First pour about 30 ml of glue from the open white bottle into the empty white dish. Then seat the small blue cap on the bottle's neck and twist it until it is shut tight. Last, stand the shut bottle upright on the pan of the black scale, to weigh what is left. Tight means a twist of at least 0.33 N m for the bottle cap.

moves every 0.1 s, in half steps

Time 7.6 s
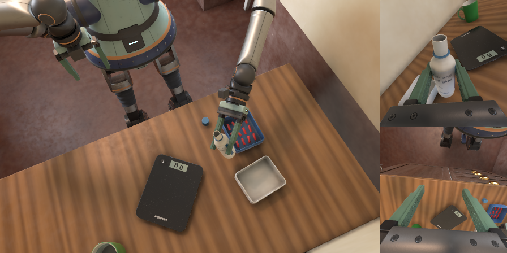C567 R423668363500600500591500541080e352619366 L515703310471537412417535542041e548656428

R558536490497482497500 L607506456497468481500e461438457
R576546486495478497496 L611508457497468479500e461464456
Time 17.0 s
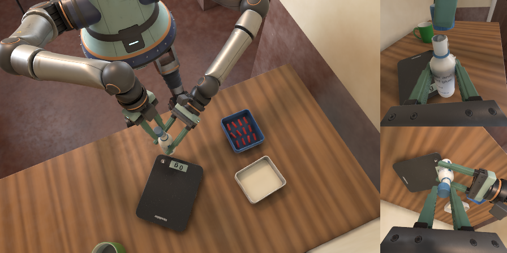C567 R470683321521597484560500580024e389633352 L466706316437534431426501568041e541666415

hold
L500500500
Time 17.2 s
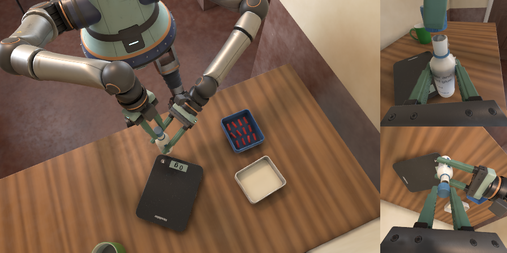C567 R470683321521597484560500580024e389633352 L464706317436534431427500568041e541667415

hold
hold
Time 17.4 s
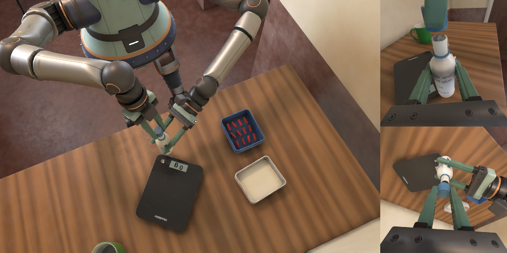C567 R470683321521597484560500580024e389633352 L465706316436534431427500568041e541667415

hold
hold
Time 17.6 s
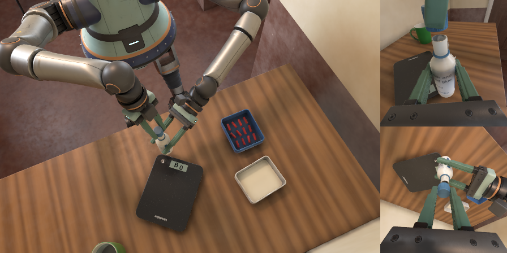C567 R470683321521597484560500580024e389633352 L465706316436534431427500568041e541667415

hold
hold
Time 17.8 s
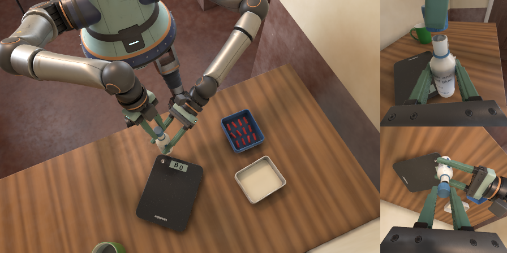C567 R470683321521597484560500580024e389633352 L465706316436534431427500568041e541667415

hold
hold
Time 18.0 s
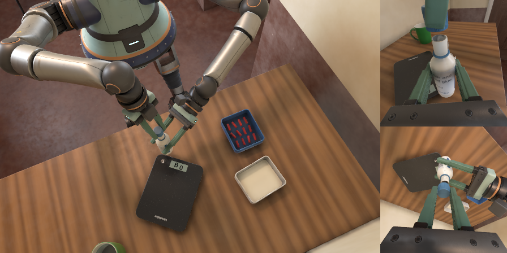C567 R470683321521597484560500580024e389633352 L465706316436534431427500568041e541667415

hold
R501506502
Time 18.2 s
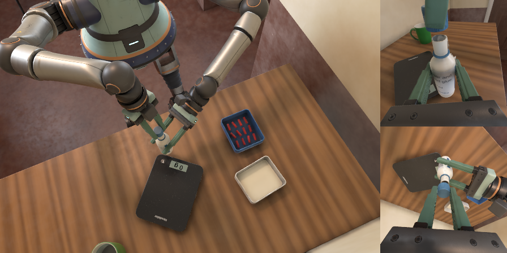C567 R470683321521597484560500580024e389633352 L465706316436534431427500568041e541667415

R501512502
R501516502e500498498
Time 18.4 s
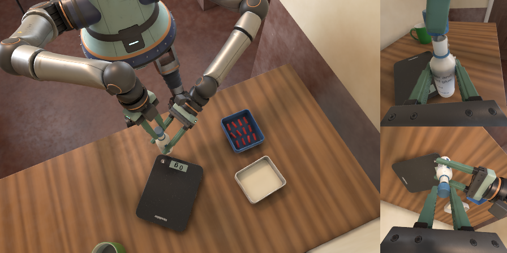C567 R470685321521597484560500580024e389633352 L465706316436534431427500568041e541667415

R500514500
R500512500
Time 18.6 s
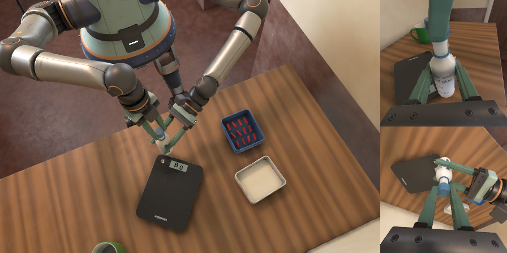C567 R470686322521597484560500580024e389633352 L465706316436534431427500568041e541667415

R500514500
hold
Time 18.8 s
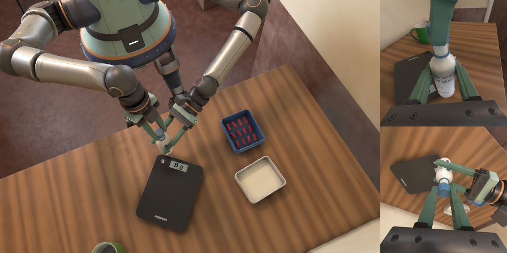C567 R470687322521597484560500580024e389634352 L465706316436534431427500568041e541667415

hold
hold
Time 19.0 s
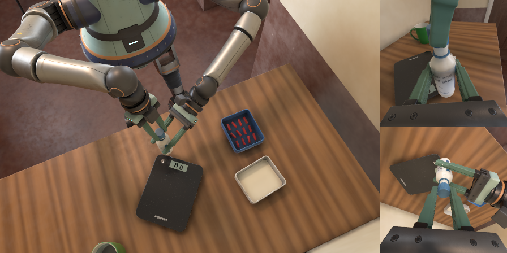C567 R470688322521597484560500580024e389634352 L465706316436534431427500568041e541667415

R500510500
R500518500500500500513
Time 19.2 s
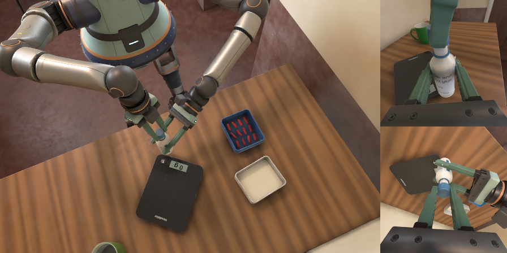C567 R470688322521597484560500580024e389634351 L465706316436534431427500568041e541667415

R500514500
hold
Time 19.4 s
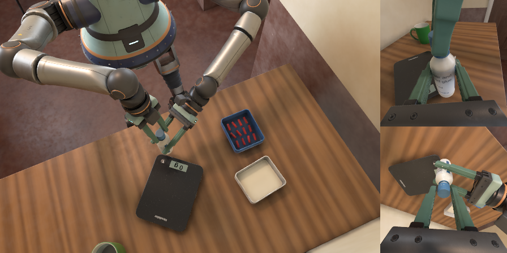C567 R470690321521597484560500580036e389635351 L465706316436534431427500568041e541667415

hold
R500500502501500502500
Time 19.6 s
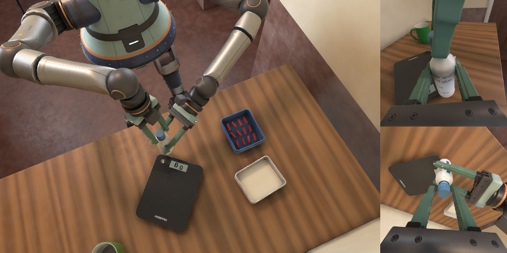C567 R470690322521597484560500580037e389635351 L465706316436534431427500568041e541667415

R498502501509500513500
R498502501517500523500
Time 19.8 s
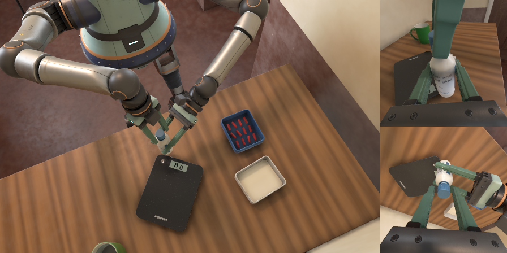C567 R470691322519597486560500580037e391635351 L465706316436534431427500568041e541667415

R498502501520500528500 L500500500
R497502503519500525500
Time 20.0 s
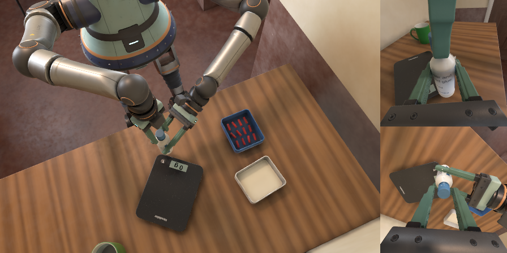C567 R469691322507600495560500580037e400637353 L465707316436534431427500568041e541667415

R497500503511500515500
hold
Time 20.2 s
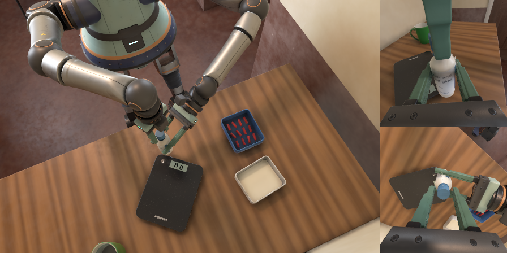C567 R469691322501600499560500580037e405639354 L465707316436534431427500568041e541667415

hold
R500500500500500500463
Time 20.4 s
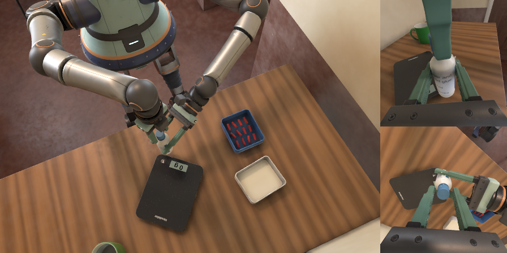C567 R469691322500600500560500580037e406639354 L465706316436534431427500568041e541667415

hold
hold
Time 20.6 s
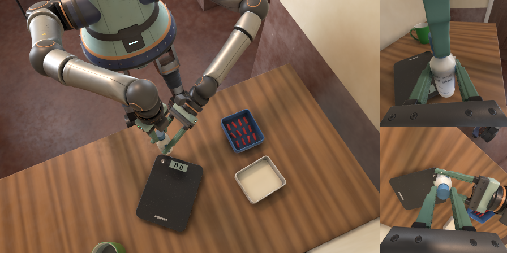C567 R469691322500600500560500580028e406639355 L465706316436534431427500568041e541667415

hold
hold
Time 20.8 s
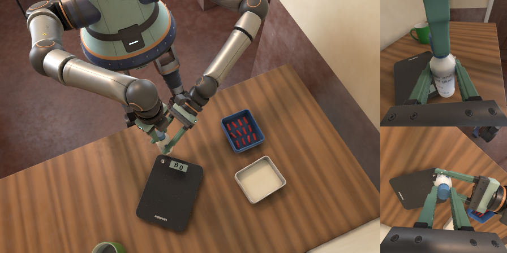C567 R469691322500600500560500580024e406639355 L465706316436534431427500568041e541667415

R500504500
R500508500500508500500
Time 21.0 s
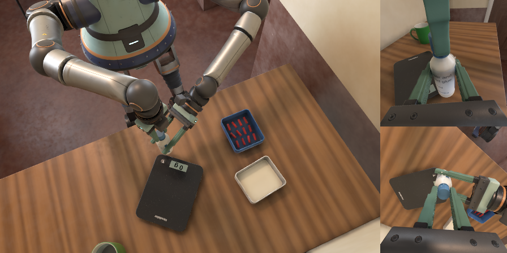C567 R469691322500600500560500580024e406639354 L465707316436534431427500568041e541667415

R500506500500546500500
R500504500500586500500
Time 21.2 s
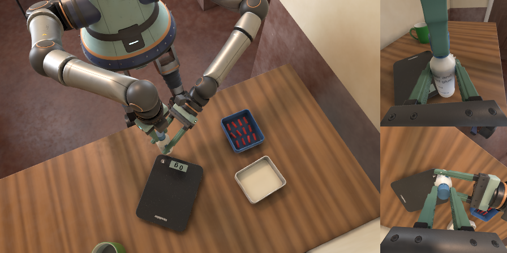C567 R469691322500600500571500570024e406639354 L465707316436534431427500568041e541667415

R500504500500602500500
R500504500500608500500e502488507
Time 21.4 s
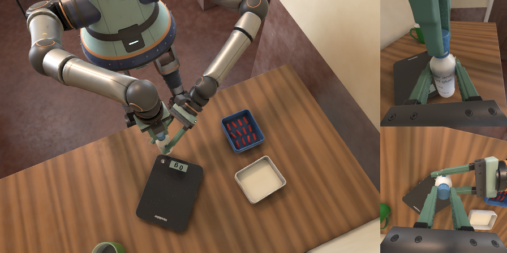C567 R469691322500600500592500538024e406639355 L465707316436534431427500568041e541667415

R500504500500608500500
R500504500500610500500
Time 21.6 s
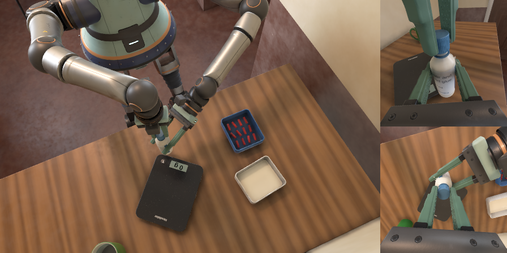C567 R469691322500600500600500499024e406637356 L464707316436534431427500568041e541667415

R500504500500608500500
R500504500500610500500
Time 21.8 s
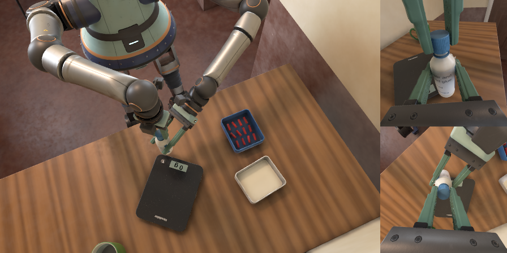C567 R469691322500600500591500460024e406636356 L464707316436534431427501568041e541667415

R500504500500610500500
R500504500500608500500e506488510
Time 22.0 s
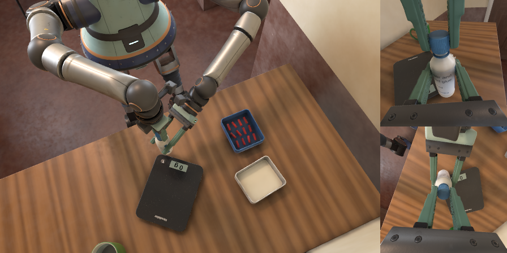C567 R469692322500600500568500427024e406636357 L464707316436534431427501568041e541667415

R500504500500608500500
R500502502500608500500
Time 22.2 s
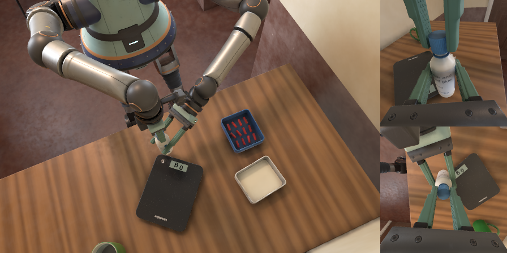C567 R469692322500600500533500406024e407634358 L464707316436534431427501568041e541667415

R500502502502608500500
R500502502502608500500
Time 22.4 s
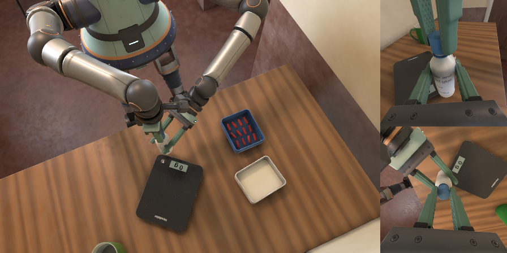C567 R469692322500600500493500400024e407634359 L464707316436534431427501568041e541666415

R500504502500608500500
R500504502500608500500
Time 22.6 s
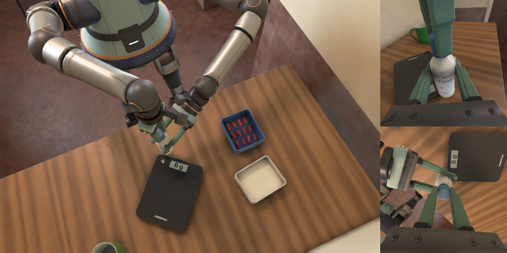C567 R469692322500600499454500411024e408633359 L464707316436534431427501568041e541667415

R500502502502608500500e500504498
R500502502502608500500
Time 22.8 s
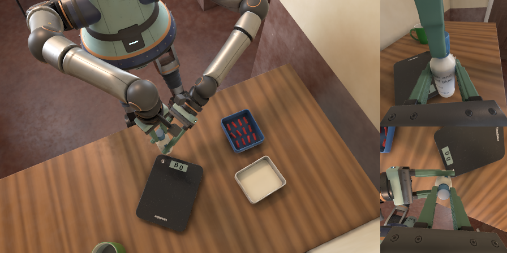C567 R469692322500600499429500429024e408633359 L464707316436534431427501568041e541667415

R500504502502608499500e495504495 L500500500502500500500
R500502502500606500500
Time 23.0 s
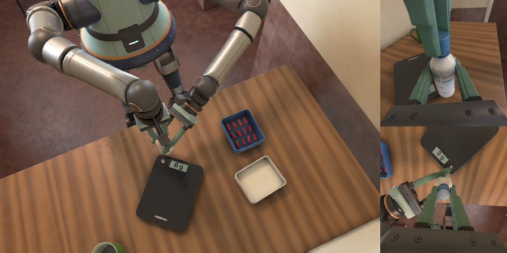C567 R469692322500600500404500472024e408633359 L465707317436534431427501568041e541666415

R500502502502610500500e499504498
R501502502500608500500
